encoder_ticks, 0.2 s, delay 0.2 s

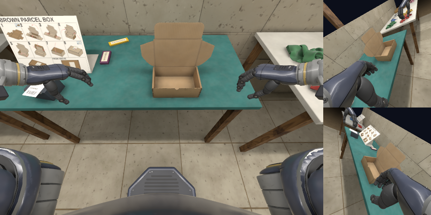R joints 87 65 -58 107 102 -88 -27, 394 -303 1002, 6 18 -98, 69 70 17, 28, tips 15 26 125, 21 68 126, 4 68 125, -12 69 122, -28 70 109. L joints 95 84 -76 108 119 -68 -35, 394 299 1003, 6 -18 -98, -69 70 -18, 85, tips 15 3 124, 21 -97 125, 4 -97 125, -13 -97 122, -28 -97 106. Torso joints 520. Base. Head 0 58. Camera 100 -2 1367, 53 0 -85, 0 -100 0
3035,2791,1387,3270,3207,1047,1737,28,15,26,125,21,68,126,4,68,125,-12,69,122,-28,70,109,3134,3006,1185,3273,3400,1274,1654,85,15,3,124,21,-97,125,4,-97,125,-13,-97,122,-28,-97,106,520,0,0,2048,2048,2707

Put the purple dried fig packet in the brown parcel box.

3035,2791,1387,3271,3206,1047,1738,28,15,25,125,21,69,125,4,68,125,-12,69,122,-28,70,109,3134,3006,1185,3272,3400,1273,1653,85,15,3,124,21,-97,125,4,-97,125,-13,-97,122,-28,-98,106,520,43,92,2048,2046,2707
